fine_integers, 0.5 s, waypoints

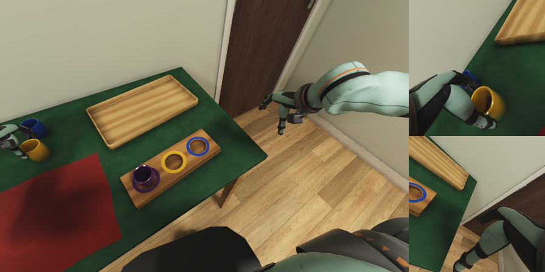R 386 -333 176, 0 0 -100, 100 0 0, 81, tips 13 -10 103, 18 89 104, 3 90 105. L 587 384 58, 0 0 -100, -100 0 0, 68, tips 12 1 105, 18 -80 106, 3 -79 105. Base. Camera 148 -27 531, 54 -23 -81, -32 -94 5
38599,-33310,17610,-22194,-22203,6,8060,1259,-1032,10331,1784,8896,10429,338,8961,10529,58653,38365,5790,-22180,22243,87,6781,1243,92,10465,1809,-7962,10552,304,-7935,10543,0,0,0

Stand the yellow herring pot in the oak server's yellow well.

38598,-33318,17611,-22195,-22200,-31,8060,1259,-1032,10331,1784,8896,10429,338,8961,10529,58630,38307,4222,-22180,22233,90,5561,1243,-707,10465,1809,-7162,10552,304,-7135,10543,12,1,-4
